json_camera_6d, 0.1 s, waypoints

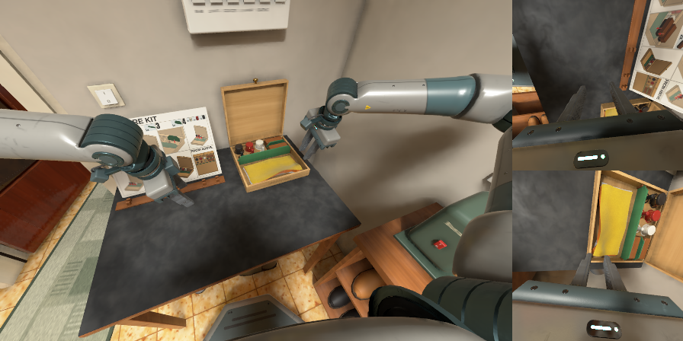R 190 -71 664, -11 45 89, -32 -86 40, 30. L -215 71 519, 10 47 88, -49 -75 45, 57. Head -11 46. Camera 598, 0 -69 -72
{"right": {"position": [0.190, -0.071, 0.664], "rotation": [-0.942, 0.239, -0.235, -0.317, -0.861, 0.398], "gripper": 0.030}, "left": {"position": [-0.215, 0.071, 0.519], "rotation": [-0.869, 0.470, -0.155, -0.485, -0.749, 0.452], "gripper": 0.057}, "head": [-0.201, 0.800]}

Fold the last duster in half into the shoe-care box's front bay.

{"right": {"position": [0.189, -0.070, 0.664], "rotation": [-0.942, 0.242, -0.232, -0.319, -0.860, 0.398], "gripper": 0.030}, "left": {"position": [-0.293, 0.090, 0.470], "rotation": [-0.778, 0.617, -0.120, -0.565, -0.603, 0.563], "gripper": 0.060}, "head": [-0.215, 0.795]}
